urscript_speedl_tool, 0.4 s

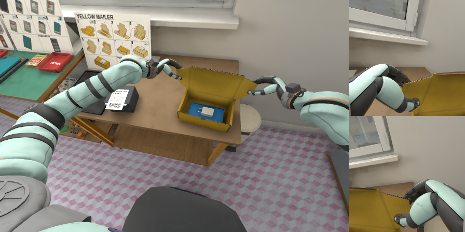R 262 379 338, -71 57 41, 50 0 87, 30, tips 12 18 104, 18 61 105, 4 61 105. L 1 380 431, 81 57 -12, -15 0 -99, 31, tips 13 -18 104, 18 -61 105, 3 -61 105. Base. Head 14 45. Camera 1243, -5 86 51, 100 6 0

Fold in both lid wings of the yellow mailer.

speedl(in_tool([0.000, 0.000, 0.000, 0.00, 0.00, 0.00]), a=5) # right
rq_move(202) # right
set_thumb([0.000, 0.008, 0.000]) # right
set_index([0.000, -0.007, 0.000]) # right
set_middle([0.000, -0.008, 0.000]) # right
speedl(in_tool([0.000, 0.000, 0.000, 0.00, 0.00, 0.00]), a=5) # left
rq_move(200) # left
set_thumb([0.000, -0.006, 0.000]) # left
set_index([0.000, 0.009, 0.000]) # left
set_middle([0.000, 0.012, 0.000]) # left
set_base([0.000, 0.000, 0.000])
set_head([0.00, 0.00])
